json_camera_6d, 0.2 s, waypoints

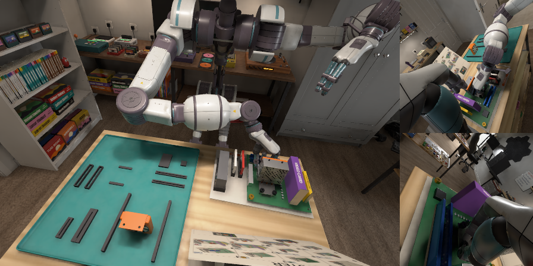R 266 145 811, -15 90 42, 83 34 -44, 4, tips 23 40 154, 24 74 155, 9 55 79. L 496 -188 715, -7 74 67, 75 -41 53, 119, tips 21 12 152, 34 -127 155, 9 -129 155. Base. Camera 694, 7 -74 -67
{"right": {"position": [0.266, 0.145, 0.811], "rotation": [0.533, -0.282, 0.797, 0.833, 0.339, -0.437], "gripper": 0.004, "thumb": [0.023, 0.040, 0.154], "index": [0.024, 0.074, 0.155], "middle": [0.009, 0.055, 0.079]}, "left": {"position": [0.496, -0.188, 0.715], "rotation": [-0.661, -0.537, 0.525, 0.748, -0.406, 0.525], "gripper": 0.119, "thumb": [0.021, 0.012, 0.152], "index": [0.034, -0.127, 0.155], "middle": [0.009, -0.129, 0.155]}, "base": [0.000, 0.000, 0.000]}

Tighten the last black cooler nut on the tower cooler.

{"right": {"position": [0.266, 0.146, 0.812], "rotation": [0.533, -0.283, 0.797, 0.833, 0.340, -0.436], "gripper": 0.008, "thumb": [0.024, 0.036, 0.154], "index": [0.024, 0.079, 0.155], "middle": [0.009, 0.055, 0.079]}, "left": {"position": [0.496, -0.188, 0.715], "rotation": [-0.659, -0.538, 0.525, 0.749, -0.404, 0.525], "gripper": 0.119, "thumb": [0.022, 0.012, 0.153], "index": [0.034, -0.128, 0.155], "middle": [0.009, -0.129, 0.155]}, "base": [0.000, 0.000, 0.000]}
